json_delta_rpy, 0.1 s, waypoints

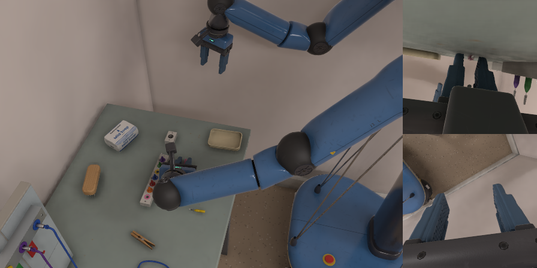R 606 -112 120, 8 4 -100, 94 -33 7, 60. L 609 225 18, 10 -84 -54, 99 11 0, 18. Camera 357 895 955, 19 -63 -75, -97 -26 -2

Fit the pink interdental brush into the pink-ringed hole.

{"right": {"position": {"x": 0.2, "y": -0.2, "z": -0.2}}, "left": {"position": {"x": 0.1, "y": 0.0, "z": -1.3}, "rotation": {"roll": 0.2, "pitch": 0.0, "yaw": 0.1}, "grip": 0.07}}
